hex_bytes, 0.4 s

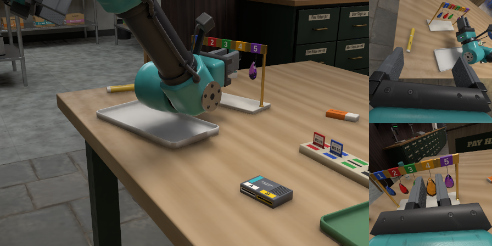R 87 194 913, 66 -9 74, 75 5 -66, 21. L -266 105 999, 87 47 16, 33 -32 -89, 94. Camera 1103, 0 34 94, 100 0 0

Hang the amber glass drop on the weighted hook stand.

7D2800843800800800FFF800801800800800800000
